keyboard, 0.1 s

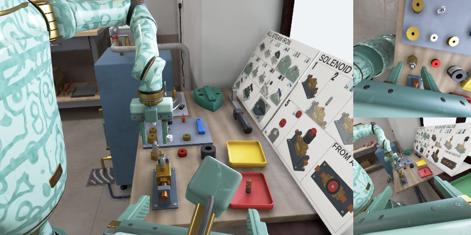R 10 228 218, 16 36 92, 98 4 -19, 110. L -83 401 672, -1 100 0, 100 1 0, 48. Camera 465, -2 45 90, 100 5 0

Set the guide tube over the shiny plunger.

L> f14
